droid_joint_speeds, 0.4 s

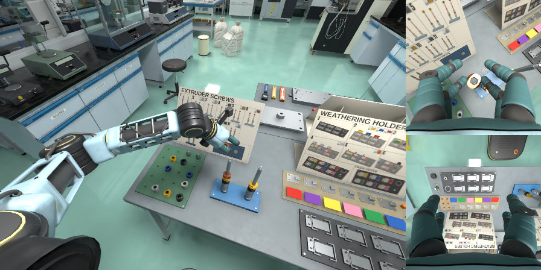R joints 17 112 2 107 -63 101 107, 359 -427 432, 0 0 -100, 0 100 0, 112, tips 19 -66 131, 19 66 131, -19 66 131, -19 -66 131. L joints 54 43 -60 117 49 -68 120, 527 69 252, 53 -37 -76, -58 -82 0, 37, tips 19 27 131, 19 -26 131, -19 -19 133, -19 22 133. Torso joints 773. Base. Head 19 46. Camera 129 25 687, 66 23 -72, 32 -95 0

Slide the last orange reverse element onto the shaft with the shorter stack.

[0.01, 0.00, -0.01, 0.01, 0.00, 0.00, 0.00, 0.00, 0.000, 0.000, 0.000, 0.000, 0.000, 0.000, 0.000, 0.000, 0.000, 0.000, 0.000, 0.000, 0.18, -0.53, -0.18, -0.08, 0.05, -0.13, -0.10, 0.67, 0.000, 0.000, 0.000, 0.000, 0.000, 0.000, 0.000, 0.000, 0.000, 0.000, 0.000, 0.000, 0.001, 0.000, 0.000, 0.000, 0.00, 0.00]
